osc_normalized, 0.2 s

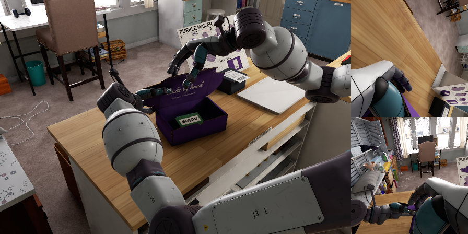R 679 100 265, 19 59 -78, 95 -31 -1, 83, tips 21 8 153, 30 108 155, 7 113 155. L 798 78 131, -13 -99 -5, -54 3 84, 70, tips 13 -11 152, 30 -98 154, 7 -105 154. Base. Camera 105 647 652, 61 -56 -57, -68 -74 0

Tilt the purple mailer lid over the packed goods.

[-0.039, 0.013, -0.033, 0.000, 0.000, 0.000, -0.32, 0.000, 0.000, 0.000, 0.000, 0.000, 0.000, -0.001, -0.011, 0.001, 0.000, 0.000, 0.000, 0.000, 0.000, 0.000, 0.07, -0.003, 0.006, -0.002, 0.000, 0.000, 0.000, 0.000, 0.000, 0.000, 0.000, 0.000, 0.000]
